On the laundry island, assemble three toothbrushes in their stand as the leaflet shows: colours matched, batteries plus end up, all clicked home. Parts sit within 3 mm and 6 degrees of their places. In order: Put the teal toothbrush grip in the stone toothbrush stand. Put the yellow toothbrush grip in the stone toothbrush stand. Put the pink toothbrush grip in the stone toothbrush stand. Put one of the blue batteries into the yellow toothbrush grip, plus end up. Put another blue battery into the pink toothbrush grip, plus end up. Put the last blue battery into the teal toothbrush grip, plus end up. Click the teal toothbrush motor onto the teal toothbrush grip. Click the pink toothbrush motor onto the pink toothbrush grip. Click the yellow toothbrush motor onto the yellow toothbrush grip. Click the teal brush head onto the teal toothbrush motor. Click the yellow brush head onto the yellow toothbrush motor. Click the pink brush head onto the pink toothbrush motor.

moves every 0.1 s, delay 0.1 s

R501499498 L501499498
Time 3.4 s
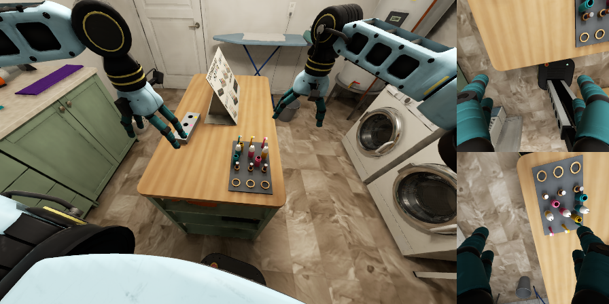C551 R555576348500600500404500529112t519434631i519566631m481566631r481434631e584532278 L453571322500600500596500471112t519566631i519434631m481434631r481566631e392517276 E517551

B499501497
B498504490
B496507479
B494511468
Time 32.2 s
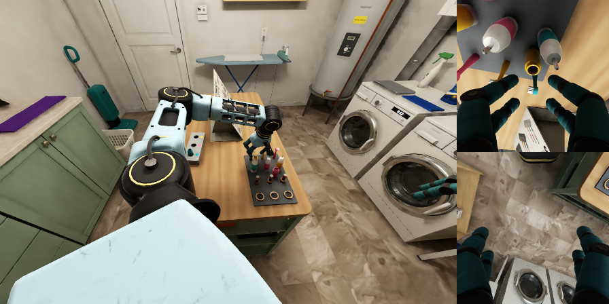C546 R619578280500600500449500586112t519434631i519566631m481566631r481434631e594534208 L531626375491596528405500469038t519527631i519473631m481473631r481527631e462556350 E559545

Lt500498500i500501500m500501500r500499500
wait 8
L500504499
L500510499501501500500
L500516499
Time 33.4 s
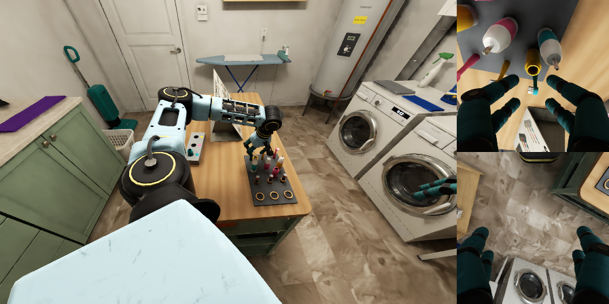C546 R619578280500600500449500586112t519434631i519566631m481566631r481434631e594534208 L531626376491596528405500469035t519525631i519474631m481474631r481526631e462557350 E559545

L499518499
L499517498500500500500
L499513498
hold
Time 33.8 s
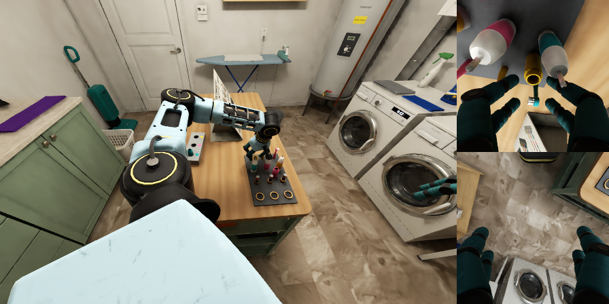C546 R619578280500600500449500586112t519434631i519566631m481566631r481434631e594534208 L531632376491596528405500470035t519525631i519474631m481474631r481526631e463558350 E559545

hold
hold
hold
Lt500494500i500506500
hold
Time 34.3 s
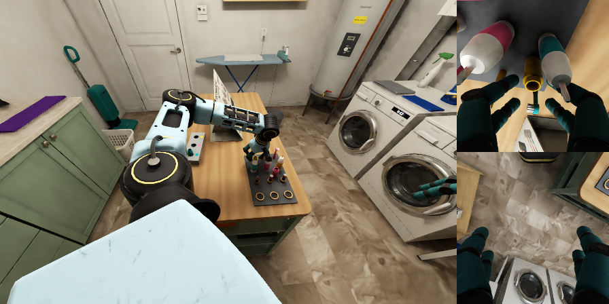C546 R619578280500600500449500586112t519434631i519566631m481566631r481434631e594534208 L531634375491596528405500470033t519524631i519475631m481474631r481526631e463558350 E559545

Li500506500
Li500505500
Li500505500
Li500507499
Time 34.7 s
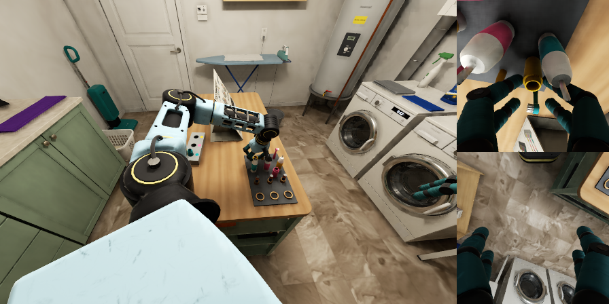C546 R619578280500600500449500586112t519434631i519566631m481566631r481434631e594534208 L531634375491596528405500470024t519520631i519481632m481474631r481526631e463558350 E559545

Li500508498
Lt500498499i500509497
Lt500497499
Lt500495498i500508497
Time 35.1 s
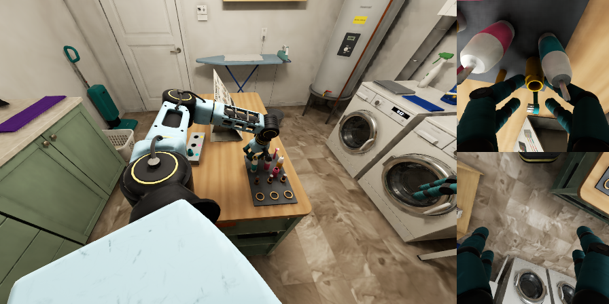C546 R619578280500600500449500586112t519434631i519566631m481566631r481434631e594534208 L531634376491596528405500470022t519521631i519483631m481474631r481526631e463558350 E559545

Lt500493498
hold
hold
L500490499
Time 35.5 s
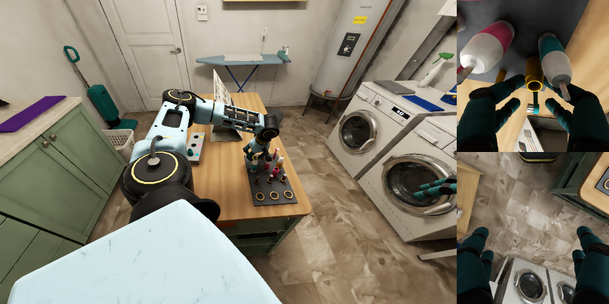C546 R619578280500600500449500586112t519434631i519566631m481566631r481434631e594534208 L531634375491596528405500470021t519520631i519483631m481474631r481526631e463558350 E559545

L499480499
L493465498
L483455497500501500500
L467456496500502500500
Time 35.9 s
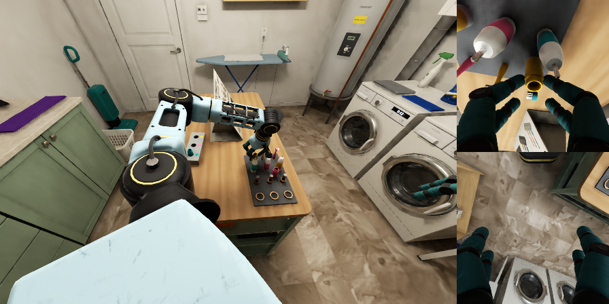C546 R619578280500600500449500586112t519434631i519566631m481566631r481434631e594534208 L529625375492596528405500470021t519520631i519483631m481474631r481526631e459556349 E559545

L451464495500503500500
L439478493500504501500
L432489493500505501500e438501469
L430497494500505501500e439505463
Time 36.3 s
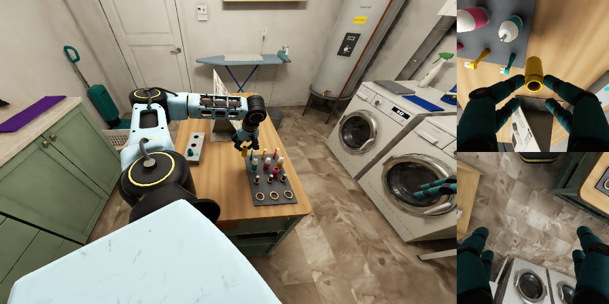C546 R619578280500600500449500586112t519434631i519566631m481566631r481434631e594534208 L512615374493595529403501475021t519520631i519483631m481474631r481526631e441555342 E559545

L430501497500505501500e442507457
L431503503499505501500
L432504510499505501500
L435505521499505501500
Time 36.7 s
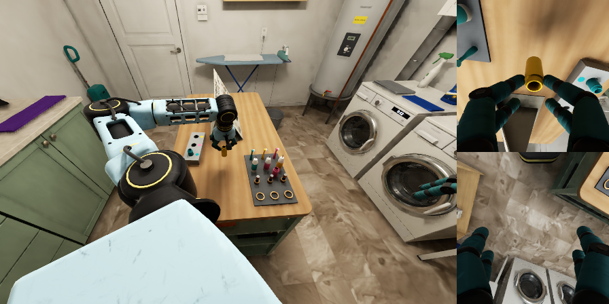C546 R619577280500600500448500586112t519434631i519566631m481566631r481434631e594534208 L490616375495596529402501481021t519520631i519483631m481474631r481526631e423557328 E559545

L439504531500505501500e477503470
L447503542500505500500
L454503549501505500500
L460503556501505500500
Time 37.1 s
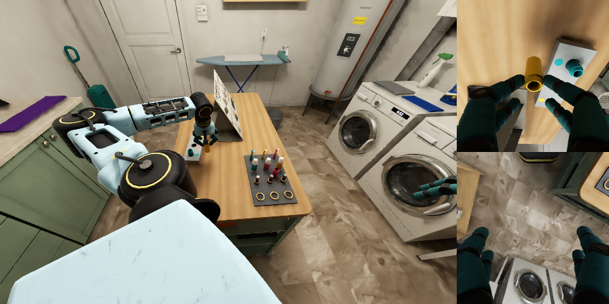C546 R619578280500600500449500586112t519434631i519566631m481566631r481434631e595534209 L471618388497596529401501487021t519520631i519483631m481474631r481526631e417558320 E559545

L466503559501505501500e513500518
L470504561501505501500e519503524
L473505561501504501500
L476507555502504500500
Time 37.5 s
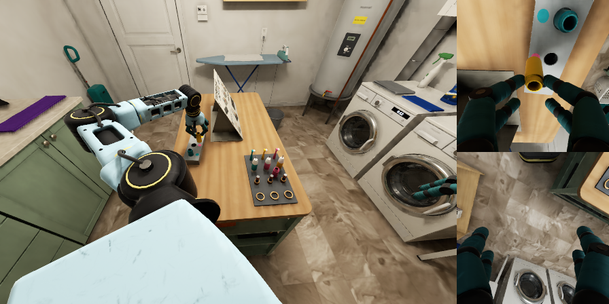C546 R619578280500600500449500586112t519434631i519566631m481566631r481434631e594534208 L461620408498596528400500492021t519520631i519483631m481474631r481526631e422558327 E559545

L479510546502503500500
L486512532
L491512520502501501500
L496508509
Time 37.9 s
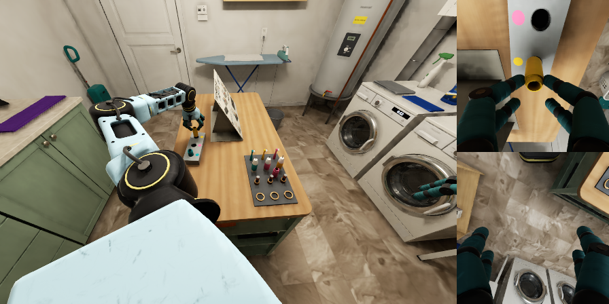C546 R619578280500600500449500586112t519434631i519566631m481566631r481434631e595534208 L455624421499596529400501495021t519520631i519483631m481474631r481526631e429557334 E559545

hold
L500500500
hold
hold
hold
